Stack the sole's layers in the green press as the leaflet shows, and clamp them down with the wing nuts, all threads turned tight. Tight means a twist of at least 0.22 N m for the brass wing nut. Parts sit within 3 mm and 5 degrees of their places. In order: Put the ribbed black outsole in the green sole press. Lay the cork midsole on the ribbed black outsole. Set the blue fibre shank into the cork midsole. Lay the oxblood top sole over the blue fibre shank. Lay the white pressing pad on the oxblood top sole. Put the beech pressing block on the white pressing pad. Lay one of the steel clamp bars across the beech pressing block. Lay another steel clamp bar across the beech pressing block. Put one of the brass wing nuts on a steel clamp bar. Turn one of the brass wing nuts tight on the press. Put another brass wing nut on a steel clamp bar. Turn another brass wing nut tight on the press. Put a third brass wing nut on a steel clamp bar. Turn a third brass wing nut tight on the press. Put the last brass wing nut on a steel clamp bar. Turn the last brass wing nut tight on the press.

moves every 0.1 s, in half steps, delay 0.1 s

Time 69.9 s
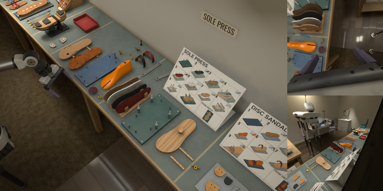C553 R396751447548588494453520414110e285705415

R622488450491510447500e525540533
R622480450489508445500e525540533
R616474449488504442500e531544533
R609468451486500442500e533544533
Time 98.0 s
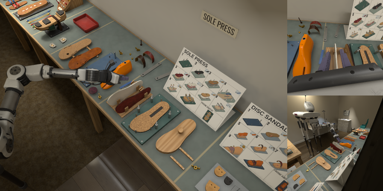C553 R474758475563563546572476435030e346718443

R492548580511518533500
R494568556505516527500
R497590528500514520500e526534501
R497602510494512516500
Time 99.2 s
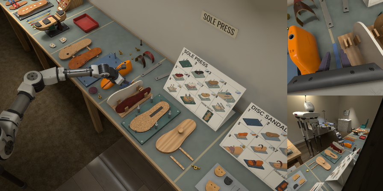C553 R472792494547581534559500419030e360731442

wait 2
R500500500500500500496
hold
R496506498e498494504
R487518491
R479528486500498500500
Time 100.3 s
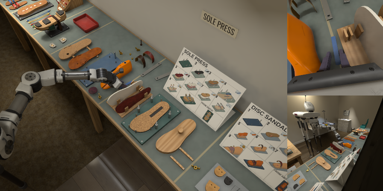C553 R468799491547581535560500420026e356732443

hold
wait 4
R498504498
R498498498500500502474
hold
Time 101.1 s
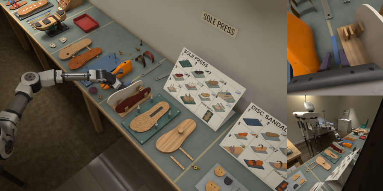C553 R468799491548580536560500420026e355733443

R500496500
hold
hold
hold
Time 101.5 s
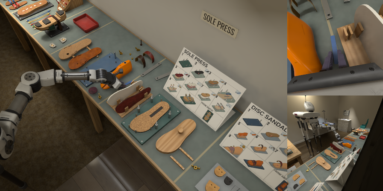C553 R467799491547581536560500420015e355732443

R500496500
R500476500
R500450500e496468500
R500414500500498500500e496450500
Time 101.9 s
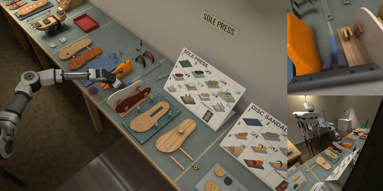C553 R468796491547581536560500420014e355731443

R502390496e494442497
R507384487500498500500e500440496
R515398473500496500500e507444493
R531422453e517450490
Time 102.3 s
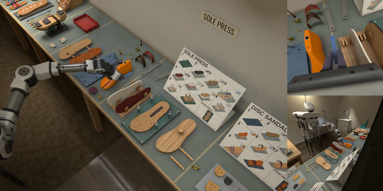C553 R468775489546581536561500421014e354721442

R543446434500498500500e529462489
R555470411500498500500e543472488
R562488398500496500500e554478485
R569498388e564482482
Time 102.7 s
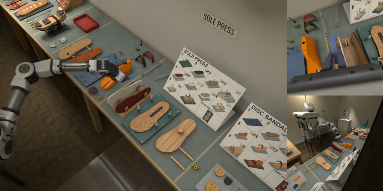C553 R477765475546581537563500422014e360712440

R570500386500498500500e568486479
R570500386500498500500e573490475
R569502388500496500500e577494470
R565510394e578498468
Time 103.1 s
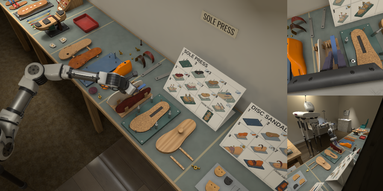C553 R492765452545581538565500424014e373709436

R560518401500498500500e572504467
R553534417e565516470
R543552430500498500500e557526474
R531566449e544532480
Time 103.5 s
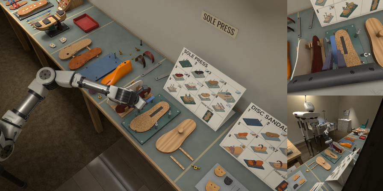C553 R503770434544581539566501425014e388710430

R522566462500498498500e534532485
R514554477
R507534487
R503516494
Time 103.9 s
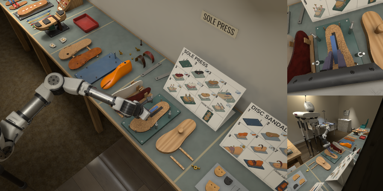C553 R508782427544581540567500426014e396716427

hold
R500500500
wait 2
R507504507498498502500
R515512514
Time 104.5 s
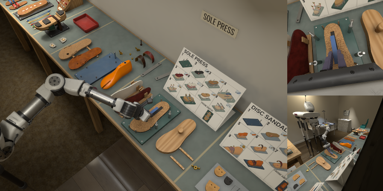C553 R508783426544581540567500426014e396717427

R524520520496500504500
R530526525
R528524523498500502500
R519522514498500502500
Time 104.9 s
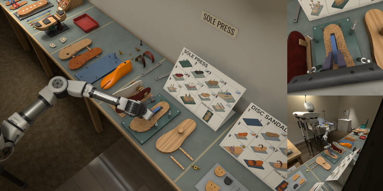C553 R512787430542582538567500426014e400721425

R509518507
R504512504
R504508502
R504504502502500498500
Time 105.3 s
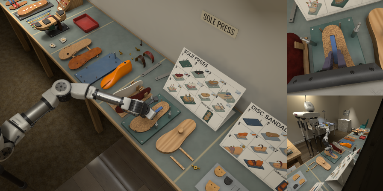C553 R515791432541583537567500426014e402725423

R504504502502500496500
R502504500504500496500
R500504502504500496500
R500502500502500496510
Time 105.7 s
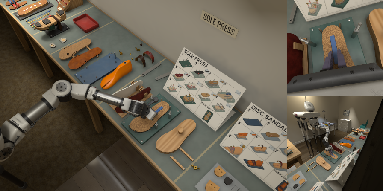C553 R515791433543582538567500426014e402725423

hold
hold
hold
hold
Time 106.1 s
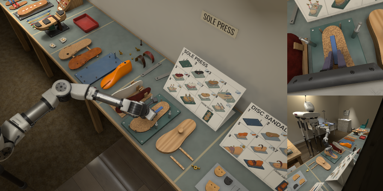C553 R515792433544581539567499426018e402725424

hold
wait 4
R496486498e500484500
R493468493502500500500
R479450488504500496500
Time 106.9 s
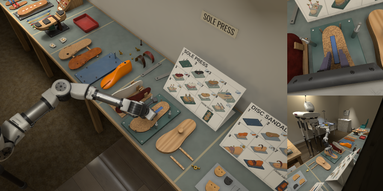C553 R515790432544581539567499426024e402725424

R464446478507500493500
R437456470511500487500
R414472457516500481500
R395486449520500478500e426464537
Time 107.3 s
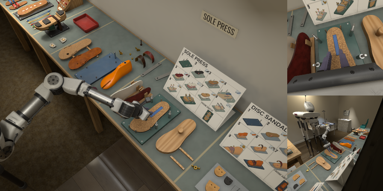C553 R506780427549575544567500426024e395717428

R385492444522500476500e433468529
R381492444523500474500
R383492444523500474497
R386492450523500474500
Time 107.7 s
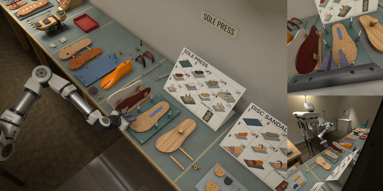C553 R483778416561558555567500426024e381711434

R393492461523498474500
R408492491523498474500
R425492523525498474500
R448496561525498474500e458498514
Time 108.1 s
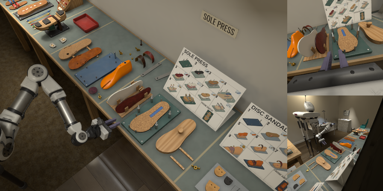C553 R463776411569537562567499426021e374712437

R466500581523500474500
R483512571520500480500
R492526543514500485500
R498522516507500493500
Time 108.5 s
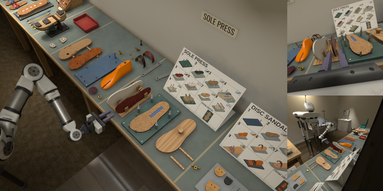C553 R456777424573516566567500426021e365713440

hold
hold
hold
hold
R509504509
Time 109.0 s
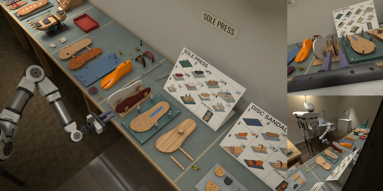C553 R456779425573513567567500426021e366716440

R520506518
R533508531500500498500
R539508536
R535506534
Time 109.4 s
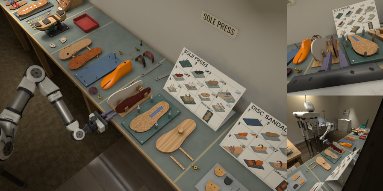C553 R460780429573513567567500426021e366717440

R526504525
R515504514
hold
hold
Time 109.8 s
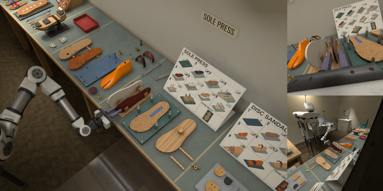C553 R465781434573512567567499426021e367718440

R498500500500500500478
hold
hold
hold
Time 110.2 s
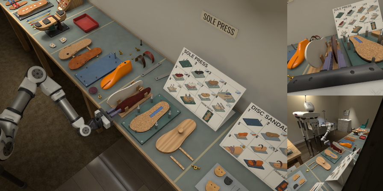C553 R465782434573512567567499426007e367718440

hold
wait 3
R500482500
R500462500
R500434500498498498500e484450494
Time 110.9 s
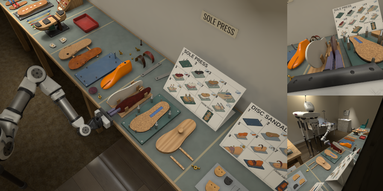C553 R465780434573513567567499426004e367717440

R500418500496498496500e470460497
R502402498489498487500e445478507
R502398496478496476500e443488508
R507402493465494464500
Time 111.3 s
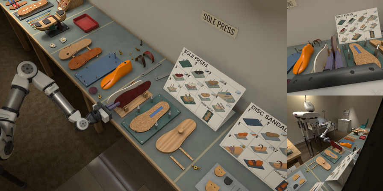C553 R465763434573513567568491427004e360709440

R514414485456492457500
R520444476448492453500
R527472469446490452500
R534500461444490452500e537594508
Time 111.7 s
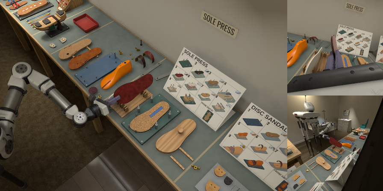C553 R468748430573513567563450441004e354713441

R537514455444490452500e548600501
R537522453446490452500e549604495
R537526455448490453500e552604485
R536536457454492457500
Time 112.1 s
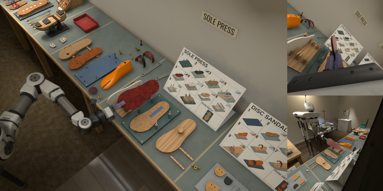C553 R475751422573515567544415472004e363733442

R534550459459494464500
R532564463467494471500
R527576467474496477500
R525578470480496482500e523566470
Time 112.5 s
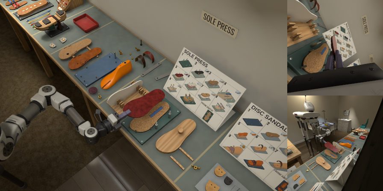C553 R482762414573516567522402499004e372752437

R521572474483498484500e517554474
R516554479489498489500e514538479
R509536489493498493500
R505514494
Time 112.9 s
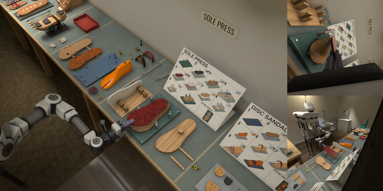C553 R486775409573516567512401509004e376764431

hold
hold
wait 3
R502508502502500496500
R504520502
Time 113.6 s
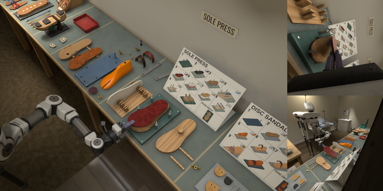C553 R487776409573516567512401511004e376766430

R506532503505500494500
R508536505505500494500
R509534507505500494500
R509526507504500496500
